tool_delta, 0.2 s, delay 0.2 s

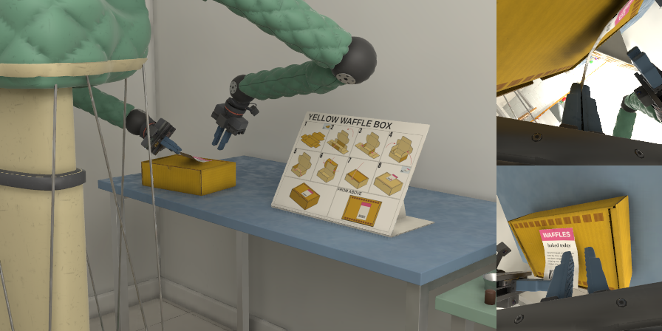R -98 365 2246, -40 87 30, 69 50 -52, 16. L -232 382 2245, 68 34 -64, 61 -76 24, 0. Base. Camera 509, 0 19 98, 100 1 0

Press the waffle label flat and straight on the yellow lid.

R500493508 L500500500 B500500500
